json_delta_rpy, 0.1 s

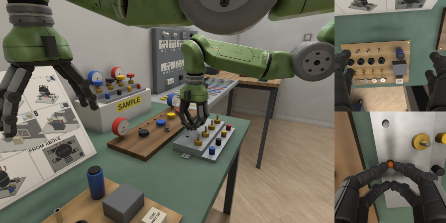R 450 -85 38, 0 0 -100, -100 0 0, 6, tips 19 -10 147, 18 12 147, -18 6 146, -18 -6 145. L 529 323 193, 0 0 -100, 0 -100 0, 126, tips 18 74 147, 18 -74 147, -18 -74 147, -18 74 147. Base. Camera 156 473 323, 55 -76 -35, -81 -59 0

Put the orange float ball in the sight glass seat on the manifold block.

{"right": {"position": {"x": 0.0, "y": 0.1, "z": -0.8}, "grip": 0.00}}
